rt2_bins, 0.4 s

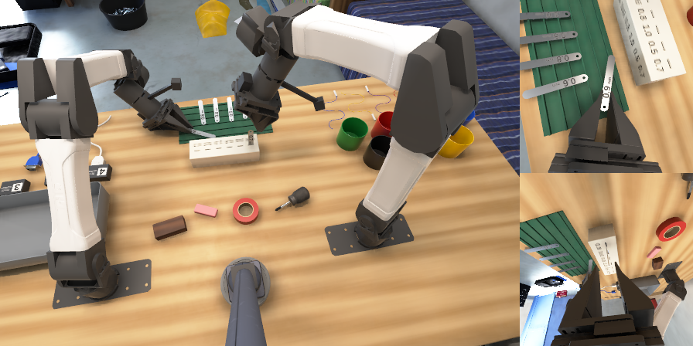R 333 -92 924, 1 44 -90, -100 5 1, 28. L 438 96 822, -28 -56 -78, -90 43 1, 12. Camera -94 -12 1429, 50 -9 -86, -18 -98 0

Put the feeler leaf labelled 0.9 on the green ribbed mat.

0 128 128 128 128 128 128 160 128 128 126 128 127 128 223
